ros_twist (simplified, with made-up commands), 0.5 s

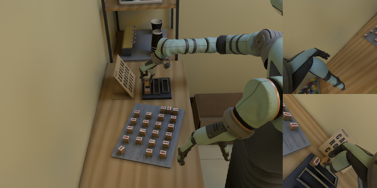R 542 -405 83, 0 1 -100, 100 0 0, 8, tips 13 25 104, 14 53 105, 6 38 53. L 391 324 392, 0 0 -100, -100 0 0, 81, tips 13 10 103, 18 -89 104, 3 -89 105. Base. Camera 491 738 903, 6 -78 -62, -100 -3 -6

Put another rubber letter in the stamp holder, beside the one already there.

right_twist: {linear: {x: -0.001, y: -0.003, z: -0.020}, angular: {x: 0.00, y: 0.00, z: 0.00}}
right_gripper: {position: 0.000}
right_thumb: {thumb_x: 0.000, thumb_y: 0.000, thumb_z: 0.000}
right_index: {index_x: 0.000, index_y: 0.000, index_z: 0.000}
right_middle: {middle_x: 0.000, middle_y: 0.000, middle_z: 0.000}
left_twist: {linear: {x: 0.000, y: 0.000, z: 0.000}, angular: {x: 0.00, y: 0.00, z: 0.00}}
left_gripper: {position: 0.081}
left_thumb: {thumb_x: 0.000, thumb_y: 0.000, thumb_z: 0.000}
left_index: {index_x: 0.000, index_y: 0.000, index_z: 0.000}
left_middle: {middle_x: 0.000, middle_y: 0.000, middle_z: 0.000}
cmd_vel: {linear: {x: 0.000, y: 0.000}, angular: {z: 0.000}}
